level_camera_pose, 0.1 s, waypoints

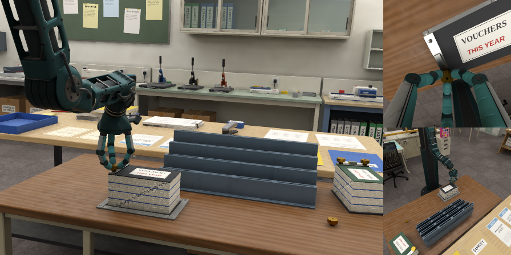R -210 330 1097, 0 100 -1, 38 -1 -93, 20, tips 0 -18 152, 16 9 152, -16 9 151. Base. Camera 461, 1 19 98, 100 -4 0
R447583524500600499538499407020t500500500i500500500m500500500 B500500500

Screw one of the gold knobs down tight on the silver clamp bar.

R447583524500600500505500400005t500515493i482488489m517488490
